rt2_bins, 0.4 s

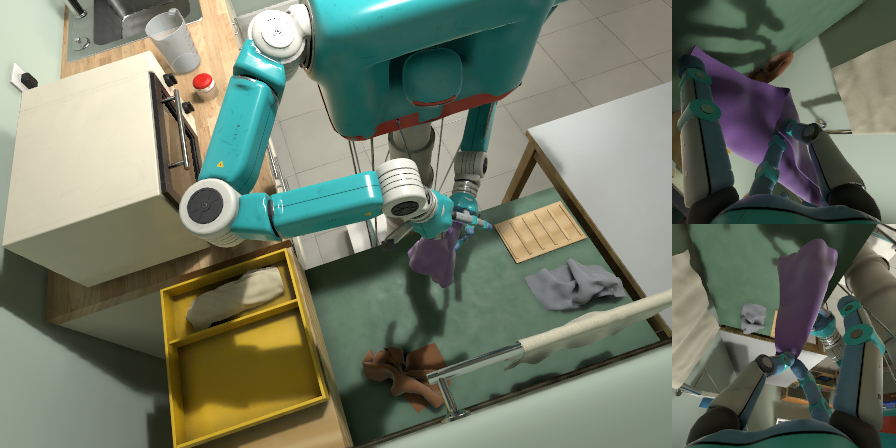R 359 -62 1063, 0 44 -90, -88 42 21, 0, tips 0 7 120, 75 0 121, 0 20 120, -75 0 121. L 320 -9 865, 83 -53 -18, 47 83 -29, 0, tips 0 7 125, 93 0 112, 0 -4 127, -95 0 110. Base. Camera 670 -264 1773, -48 0 -88, 25 96 -14

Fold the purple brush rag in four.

0 128 128 128 128 128 128 255 128 128 128 128 128 128 128 128 128 128 128 128 128 128 128 128 128 128 255 128 127 126 122 128 132 128 129 125 132 128 132 128 128 128
